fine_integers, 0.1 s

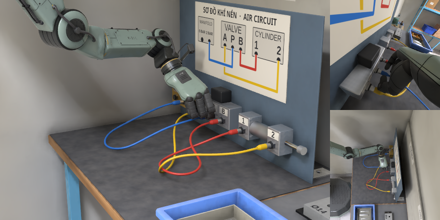R 710 69 78, 31 0 -95, -1 -100 0, 13, tips 24 33 128, 24 77 131, 8 53 89, -13 48 79. Base. Camera -61 -1203 556, 43 85 -29, 89 -46 -2
71042,6883,7797,-31008,184,-4889,1261,2356,3297,12835,2380,7682,13065,797,5255,8909,-1335,4821,7919,0,0,0

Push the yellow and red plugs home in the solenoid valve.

69262,7084,9966,-31080,199,-4910,1989,2349,2804,12886,2284,7973,13062,797,5255,8885,-1332,4813,7968,10,0,9
